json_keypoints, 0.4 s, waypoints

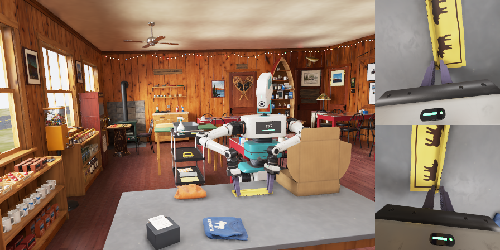R 460 -351 22, 10 14 -98, 100 0 10, 16. L 458 -140 22, 10 -14 -98, -99 0 -10, 16. Base. Camera 1912 -830 672, -98 12 -13, 12 99 -4
{"right": {"points": [448.4, -368.4, 140.4, 442.4, -351.4, 20.4, 478.2, -351.4, 24.0]}, "left": {"points": [445.9, -122.5, 140.0, 440.3, -139.7, 20.0, 476.0, -139.6, 23.7]}, "base": [0.0, 0.0, 0.000]}

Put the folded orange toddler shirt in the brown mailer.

{"right": {"points": [449.2, -368.3, 137.3, 466.9, -351.4, 18.4, 501.3, -351.3, 29.0]}, "left": {"points": [449.1, -123.0, 137.9, 466.6, -139.4, 19.0, 500.9, -139.4, 29.5]}}
